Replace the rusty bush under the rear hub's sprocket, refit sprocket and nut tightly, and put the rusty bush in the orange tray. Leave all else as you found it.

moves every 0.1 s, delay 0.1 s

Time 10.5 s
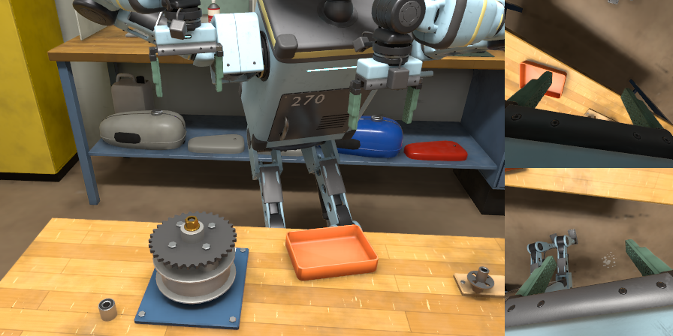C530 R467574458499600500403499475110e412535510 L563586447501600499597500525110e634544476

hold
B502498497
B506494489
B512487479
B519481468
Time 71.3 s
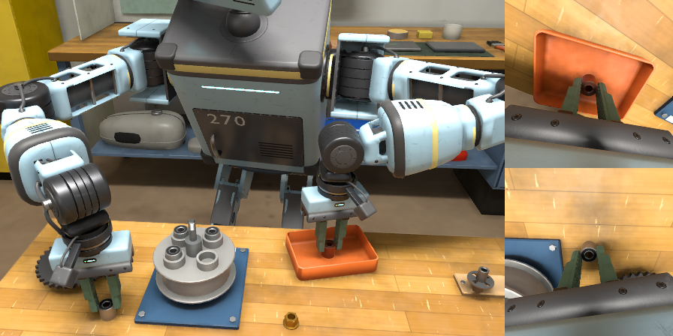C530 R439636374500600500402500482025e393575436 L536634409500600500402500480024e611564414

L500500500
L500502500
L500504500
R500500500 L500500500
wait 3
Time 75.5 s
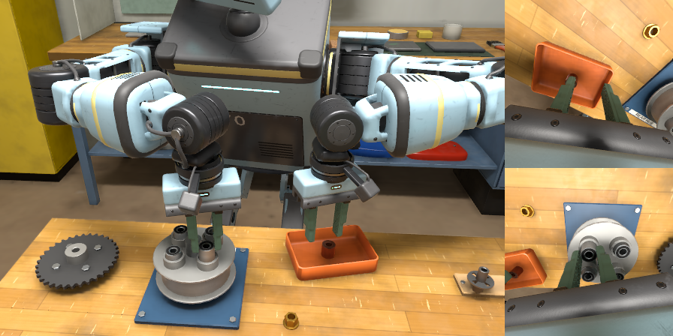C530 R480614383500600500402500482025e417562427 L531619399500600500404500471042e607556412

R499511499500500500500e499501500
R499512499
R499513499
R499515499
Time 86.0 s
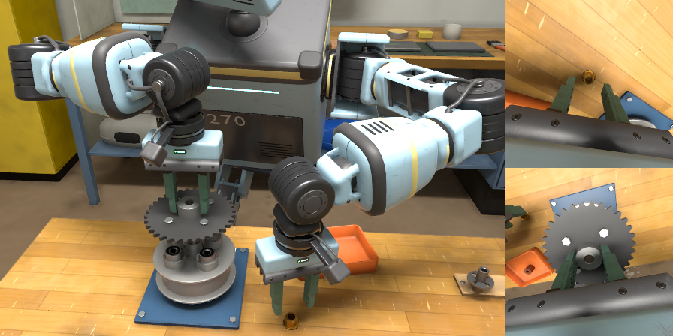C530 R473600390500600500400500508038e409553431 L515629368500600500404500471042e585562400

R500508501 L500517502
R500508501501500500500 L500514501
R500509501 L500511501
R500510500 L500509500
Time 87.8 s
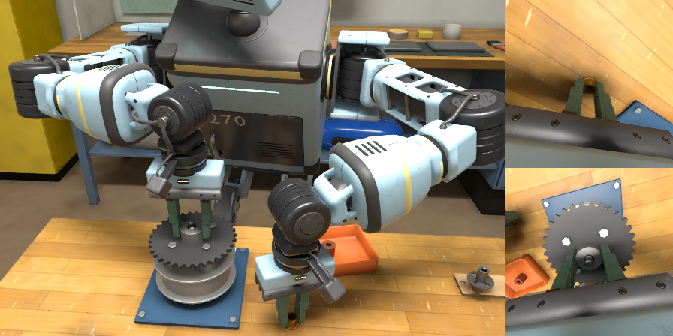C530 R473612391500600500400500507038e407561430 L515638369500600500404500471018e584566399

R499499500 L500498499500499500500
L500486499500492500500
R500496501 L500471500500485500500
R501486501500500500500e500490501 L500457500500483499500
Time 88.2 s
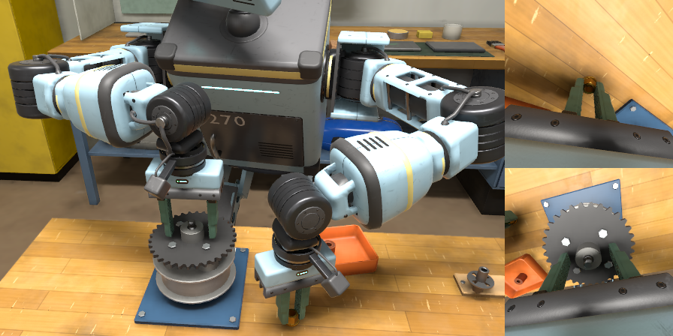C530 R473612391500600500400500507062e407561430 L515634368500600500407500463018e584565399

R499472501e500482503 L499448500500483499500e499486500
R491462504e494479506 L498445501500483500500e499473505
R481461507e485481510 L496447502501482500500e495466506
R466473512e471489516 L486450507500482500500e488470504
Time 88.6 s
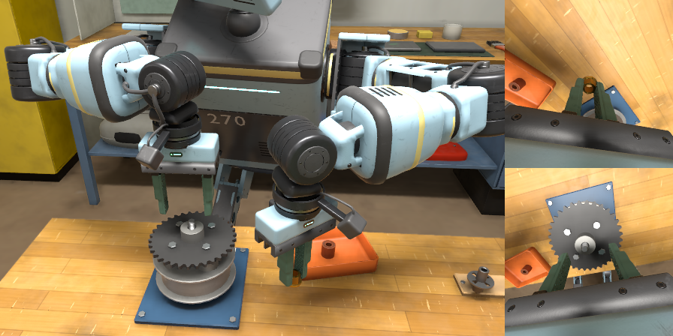C530 R471599392500600500400500507062e407554432 L514611369500600500420500440018e585556401

R454487516e459498522 L474457513500482500500
R448496517e456502526 L463472520500483499500
R448497518e457504529 L456485524501483499500
R449496518e460505531 L453494526501483500500
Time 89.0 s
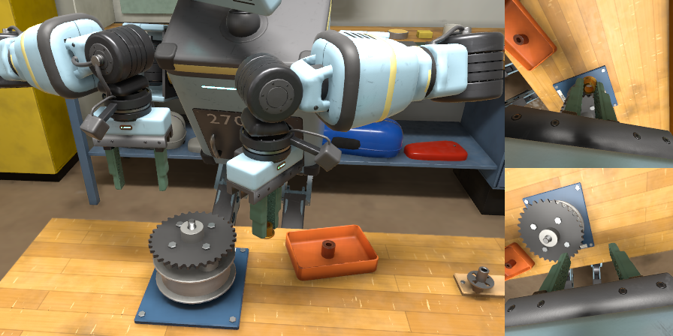C530 R450593399500600500400500508062e391552441 L501595376500600500439500420018e576544402

R449496518e463505533 L452499526500482500500
R449497517e466504535 L452501526500482500500
R452497516e470503535 L455503525500482500500
R461497514e478504528 L470511517500482500500
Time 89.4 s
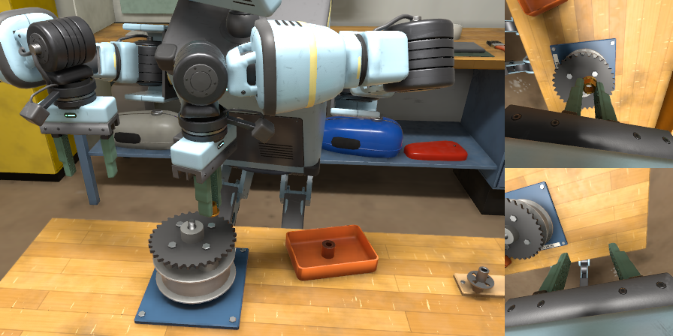C530 R425592407500600500400500507062e371554459 L478595389501600500467500406018e554539402

R472498510 L485519509500484501500
R486500504 L496515502500490501500
hold
R500500500
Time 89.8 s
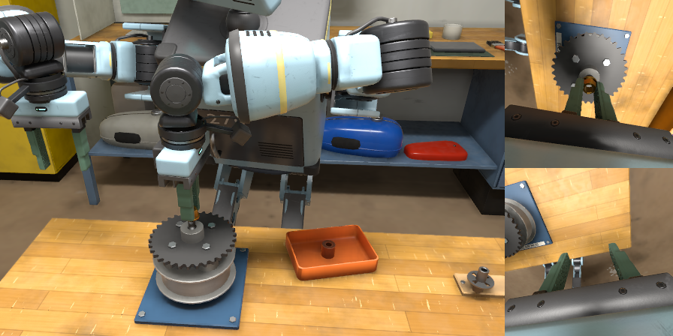C530 R418591410500600501400500507062e367555464 L474600391500600500482500402018e550541402

hold
L500500500
L500503500
L500506500
L499507500
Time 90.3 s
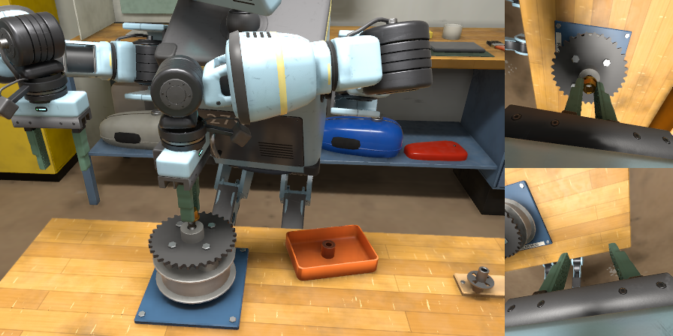C530 R418591410500600501400500508062e367555464 L474602391500600500482500402018e550541402

L500506500
L500507500
L500507500
hold
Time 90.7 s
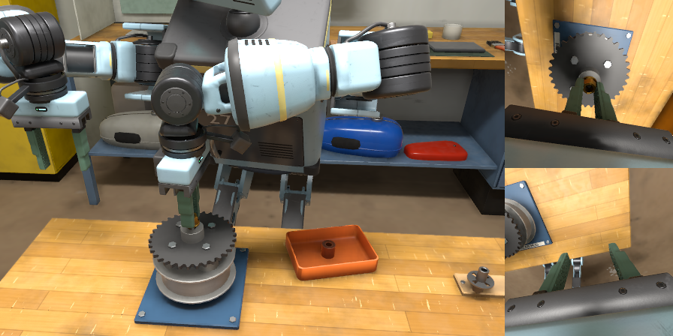C530 R418591410500600501400500508062e367555464 L474604391500600500482500402018e550542401

hold
L500502500500523500500
L500502500500546500500
R500500500 L500502500500554500500
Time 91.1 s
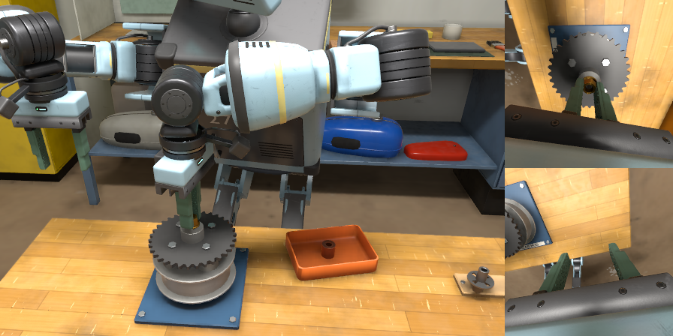C530 R418591410500600501400500508062e367555464 L474604391500600499459500409018e550543401

L500502500500555500500
L500502500500555501500
L500502500500555501500
L500502499500556501500
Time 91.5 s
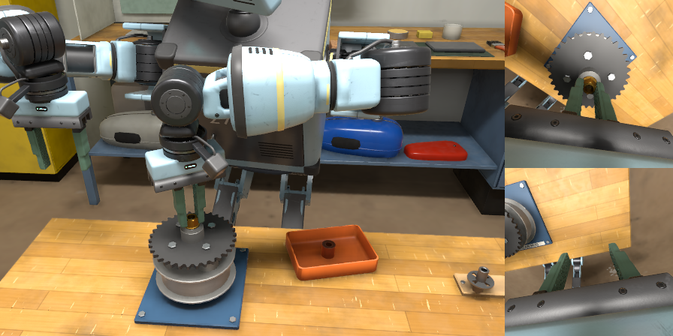C530 R418591410500600501400500508062e367555464 L474604391500600500405500468018e551548399

L499502499500555501500
L499502499500555501500e499507498
L499502499501555501500
L499502499501555501500
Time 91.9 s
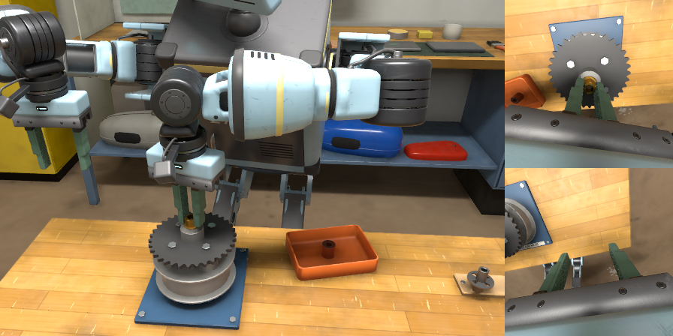C530 R418591410500600501400500508062e367555464 L474605391501600500413501549018e551551398

L499502499501555501500
L498502500501554501500
L498502500501555501500
L498502500501556501500e500506499
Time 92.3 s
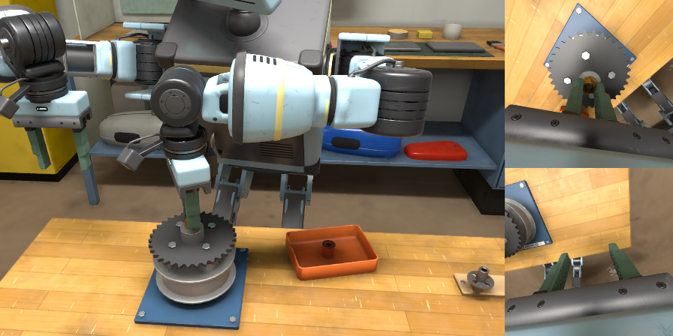C530 R418591410500600501400500508062e367555464 L474605391501600499476501597018e551555398

L498502500501555501500
L498502500501555501500
L498502500501555501500
L498501501501555501500
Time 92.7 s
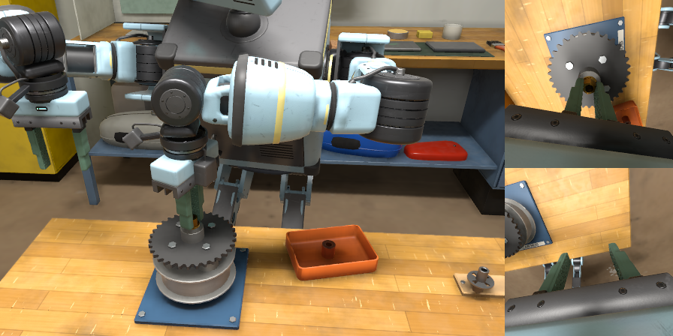C530 R418591410500600501400500508062e367555464 L474605391501600499557501582018e551557397

L498501501501554500500e499503499
L498501501501555500500
L499501501501556500500
L499501501501556500500
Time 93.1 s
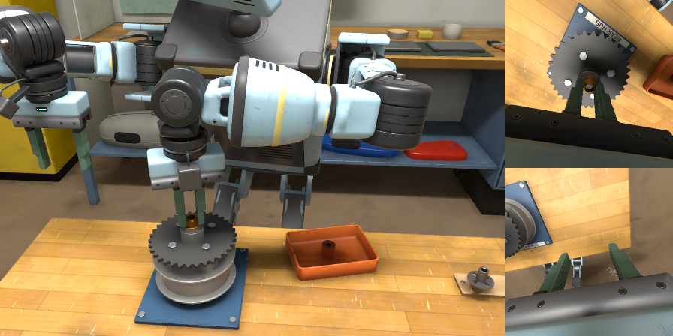C530 R418591410500600501400500508062e367556464 L474605391500600499599500514018e551559397

L499501501501554500500
L499501501501555500500
L499501501501555500500
L500501501501555500500e499500500
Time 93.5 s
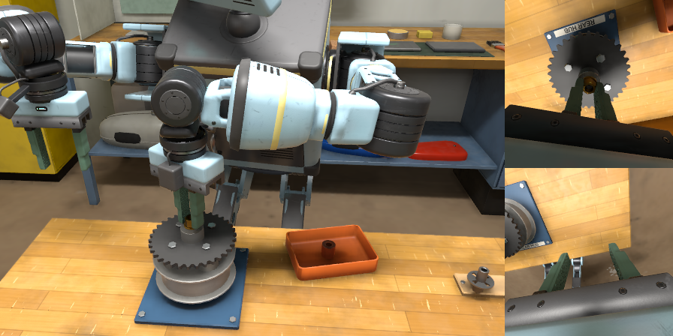C530 R418591410500600501400500508062e367556464 L474605391500600499577500437018e550562397

L500501501501551500500
L500501500500531500500
L500501500500511500500
hold
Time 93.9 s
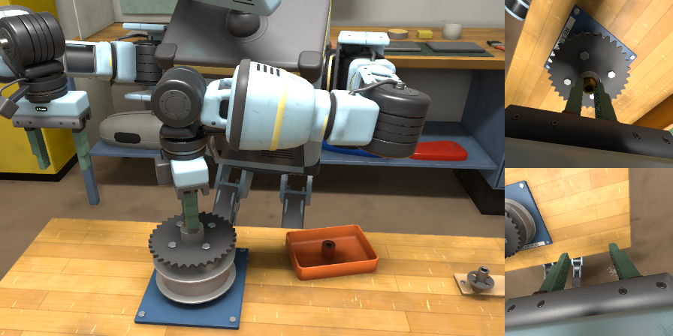C530 R418591410500600501400500508062e367555464 L474605391500600499529500404018e550562397

hold
L500501500501499500512
hold
hold
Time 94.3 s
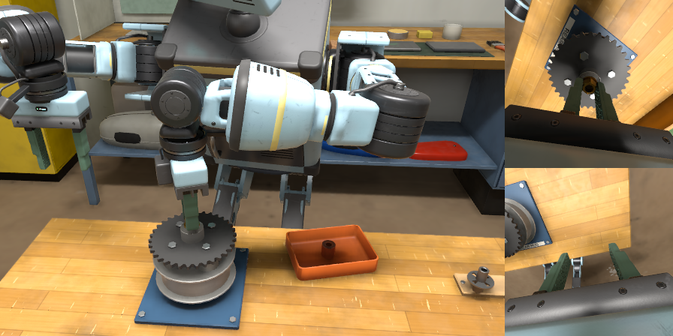C530 R418591410500600501400500508062e367556464 L474605391500600500528500404030e550562396

hold
L500500500500496500500
L500500500500478499500
L500500500500458499500
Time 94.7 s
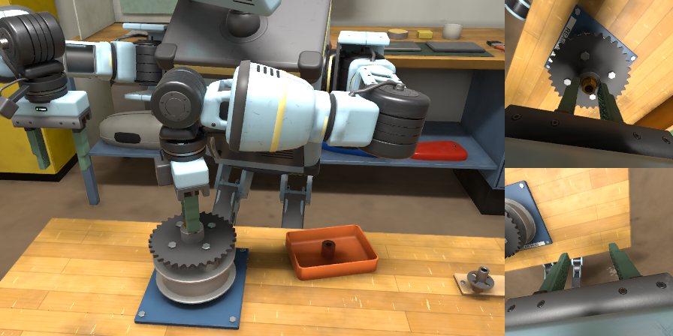C530 R418591410500600501400500508062e367556464 L474605391500600500535500406030e550562396

L500500500500449500500
L500500500500447500500
L501499500500447499500
L500499500500447499500
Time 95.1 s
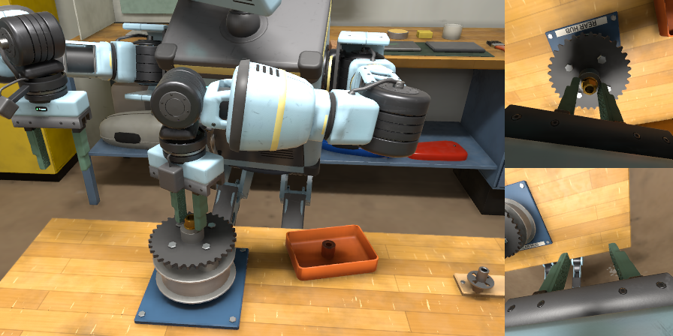C530 R418591410500600501400500508062e367556464 L474605391500600500590500457030e550561397

L500500500500448500500
L500500500500447500500e502492500
L500500500500447500500
L500500500500447500500
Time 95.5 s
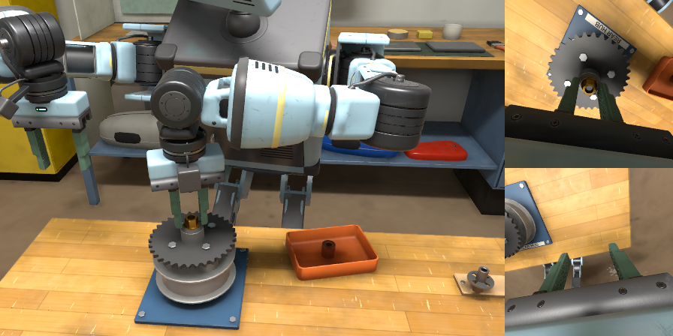C530 R418591410500600501400500508062e367556464 L474605391500600500594500535030e551559397

L500500500500448500500
L500500500500448499500
L500500500501447499500
L500500500500447500500
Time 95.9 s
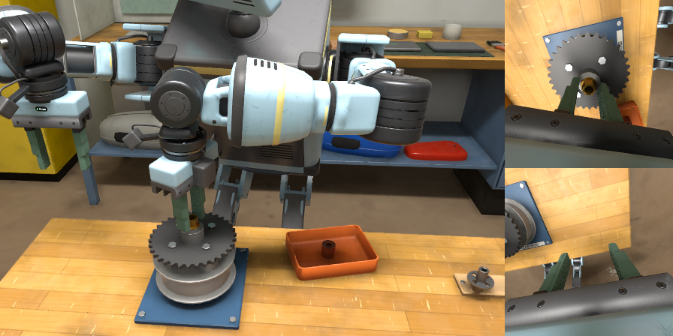C530 R418591410500600501400500508062e367556464 L474605391501600500540500592030e551557397

L500499500500448500500
L500499500500447500500e501490502
L500500500500447499500
L501500500500447499500
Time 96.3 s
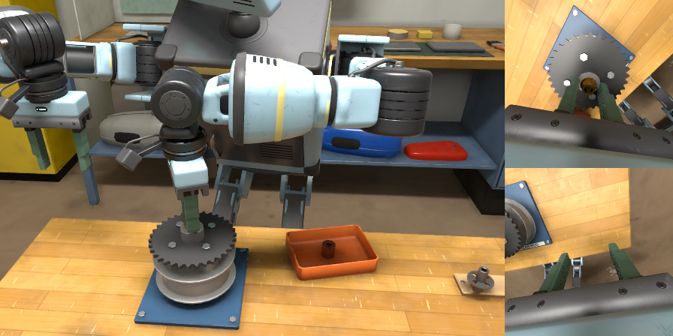C530 R418591410500600501400500508062e367556464 L474605391500600500462500592030e551555398

L500500500500447500500
L500500500500447500500
L500500500500447499500
L500500500500448499500
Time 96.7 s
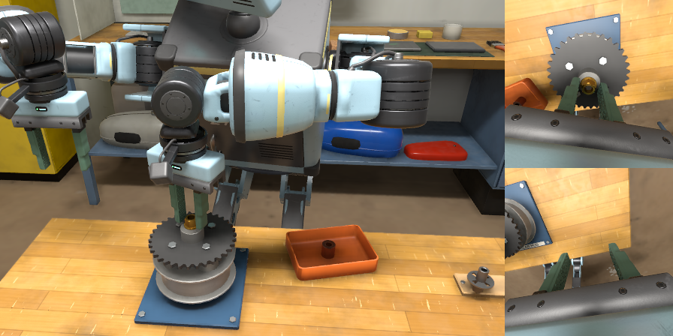C530 R418591410500600501400500508062e367556464 L474605391500600500407500536030e551552398

L500500500500447500500
L500499500500448500500
L501500500500447499500e499489503
L500500501500451499500
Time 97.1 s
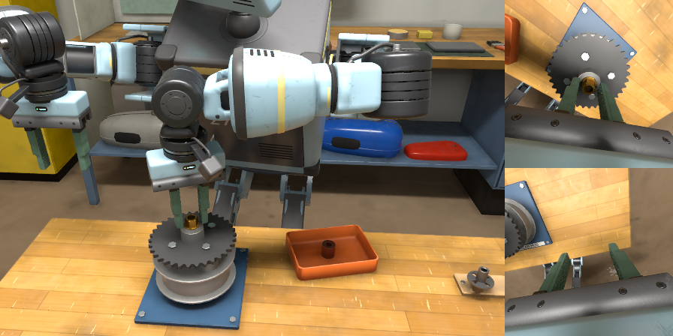C530 R418591410500600501400500508062e367556464 L474605391500600500409500458030e551549399

L500500500500470500500
L500500500500489500500
L500500500
L500500500500501500470
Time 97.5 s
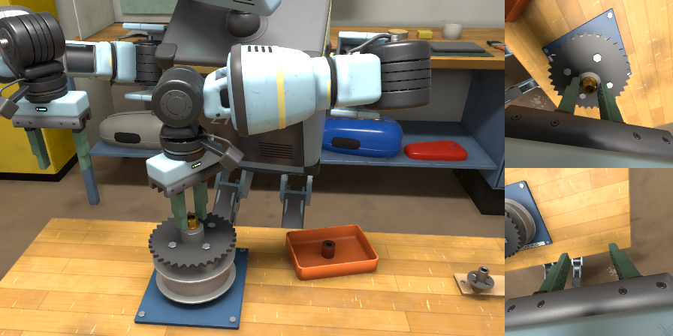C530 R418591410500600501400500508062e367555464 L474605391500600500432500427030e551546400

hold
L500500500
hold
L500500500500503500500
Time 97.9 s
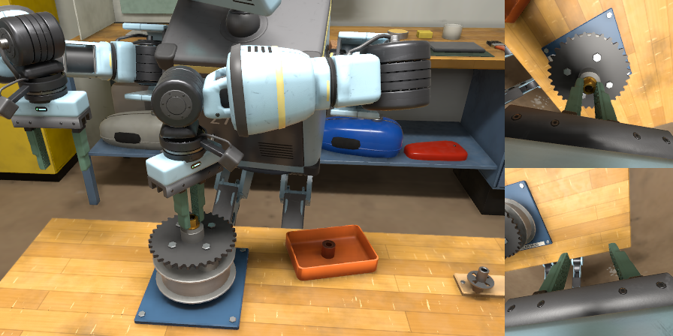C530 R418591410500600501400500508062e367555464 L474605391500600500431500428018e551546400

L500500500500522500500
L500500500500543501500
L500500500500552501500
L500500500500553501500
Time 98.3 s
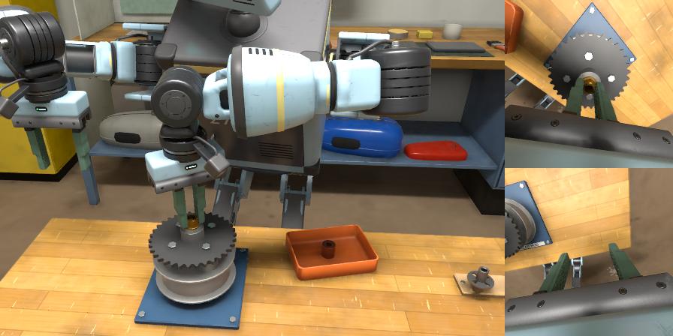C530 R418591410500600501400500508062e367555464 L474605391500600500407500464018e551548399

L500500500500553501500
L500500500501553501500e501504499
L500500500501554501500
L500500500501553501500
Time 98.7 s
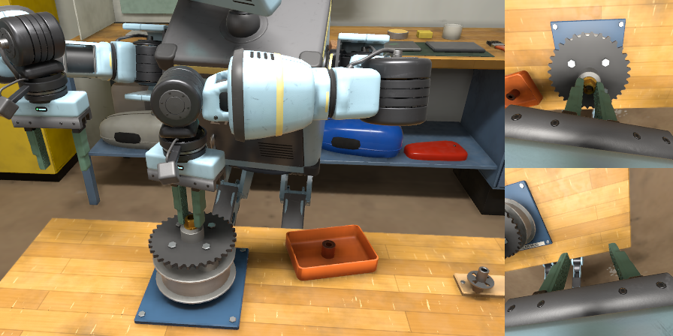C530 R418591410500600501400500508062e367556464 L474605391501600499410501543018e551551398

L500500500501553501500
L500500500501554501500
L500500500501554501500
L500500500501553501500
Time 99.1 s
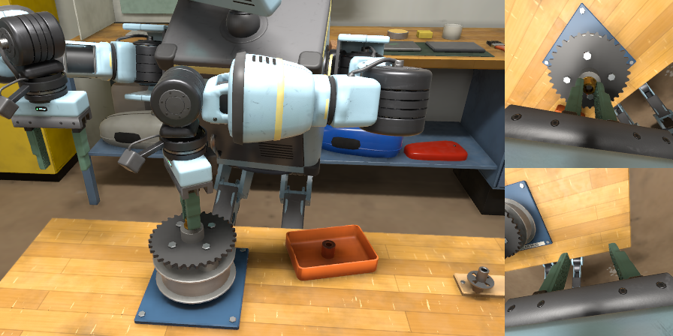C530 R418591410500600501400500508062e367556464 L474605391501600499470501595018e551554398

L499500500501553501500
L499500500501553501500e499505499
L500500500501553501500
L500500500501553500500
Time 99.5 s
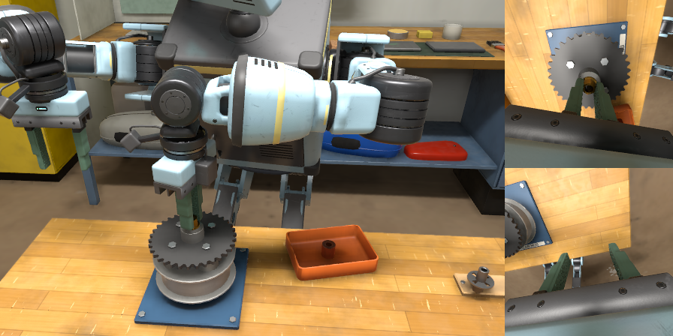C530 R418591410500600501400500508062e367555464 L474605391500600499548501588018e551557397

L500500500501553500500
L500500500501554500500
L500500500501553500500e500501500
L500500500501553500500
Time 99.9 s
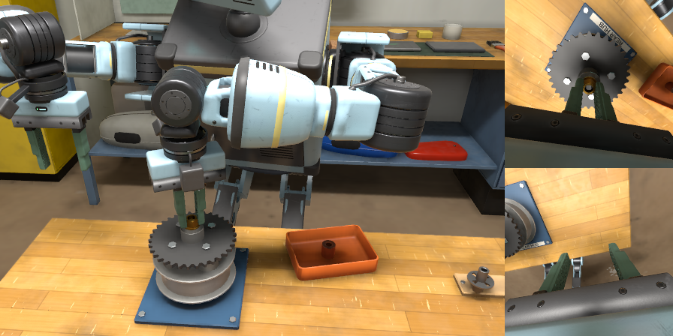C530 R418591410500600501400500508062e367555464 L474605391500600499597500525018e551560397

L500500500501553500500
L500500500501554500500
L500500500501553500500
L500500500501553500500
